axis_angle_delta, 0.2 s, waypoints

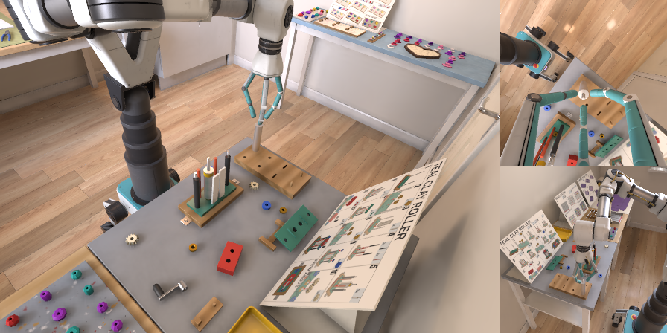R 428 158 149, 0 0 -100, 99 15 0, 30, tips 0 -21 200, 19 10 200, -19 11 200. Base. Camera 835 -450 637, -41 60 -69, 76 64 10

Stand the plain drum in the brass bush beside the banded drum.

position: 0.0 0.0 -1.5; rotation: 0.84 -0.09 -0.54 0.4; gripper: 3.6; thumb: 0.0 -0.3 0.0; index: 0.3 0.2 0.0; middle: -0.2 0.2 0.0
base: 0.0 0.0 0.0
